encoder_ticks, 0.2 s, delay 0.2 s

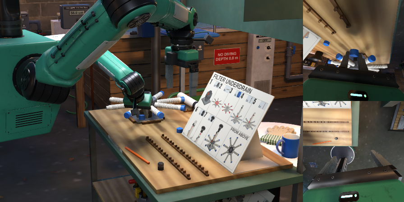R joints -17 128 25 118 -56 77 -142, 459 -352 354, 0 0 -100, 0 -100 0, 110. L joints 90 22 -108 106 -124 96 -50, 598 116 116, 44 41 -80, -67 74 0, 26. Torso joints 693. Base. Camera -312 -1423 698, 51 82 -28, 85 -53 -1
1857,3500,2332,3395,1408,2923,436,110,3074,2297,817,3250,639,3140,1478,26,693,0,0,2048

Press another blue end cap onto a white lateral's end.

1857,3500,2332,3395,1408,2923,435,110,3082,2433,991,3273,915,3183,1639,0,693,0,0,2048
